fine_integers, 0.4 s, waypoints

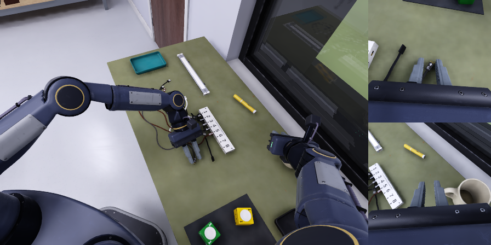R 559 -489 156, 73 13 -67, 18 -98 0, 17. L 452 -253 16, -48 -57 -66, -77 64 0, 23. Camera 164 -292 702, 52 16 -84, 33 -94 3
55934,-48908,15590,-27947,-2521,-12466,1702,45219,-25269,1550,9943,-21163,4411,2272

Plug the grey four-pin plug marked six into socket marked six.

55942,-48910,15586,-27947,-2522,-12463,1702,45177,-25322,1456,9947,-21165,4396,1877
